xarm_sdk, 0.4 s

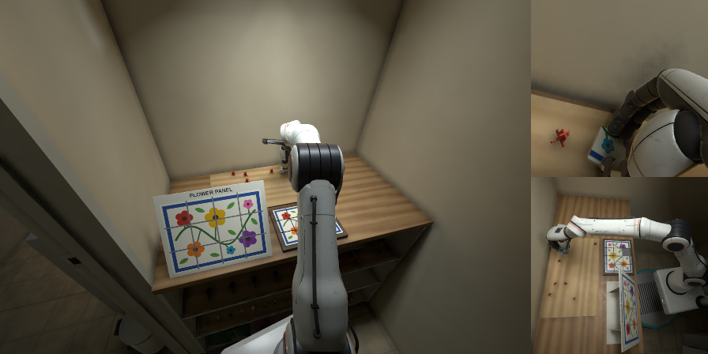R 779 -313 906, 0 0 -100, 85 -53 0, 33, tips 21 40 176, 34 93 178, 9 96 178, -14 57 86, -30 56 77. Base. Camera 22 122 1517, 72 -30 -62, -39 -92 0
arm.set_servo_cartesian([779.1, -312.6, 905.7, 179.8, 0.0, 58.1])
arm.set_gripper_position(208)
arm.move_thumb(21.2, 40.0, 176.4)
arm.move_index(33.6, 93.1, 177.7)
arm.move_middle(8.9, 96.3, 178.3)
arm.move_ring(-13.6, 57.2, 85.8)
arm.move_little(-29.6, 56.5, 77.3)
base.move(0.0, 0.0, 0.0)

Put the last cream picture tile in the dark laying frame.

arm.set_servo_cartesian([776.5, -312.0, 911.6, 179.9, 0.0, 58.4])
arm.set_gripper_position(116)
arm.move_thumb(22.1, 46.9, 174.6)
arm.move_index(33.4, 91.1, 177.2)
arm.move_middle(8.9, 91.8, 176.8)
arm.move_ring(-14.1, 58.3, 81.6)
arm.move_little(-30.2, 58.2, 72.7)
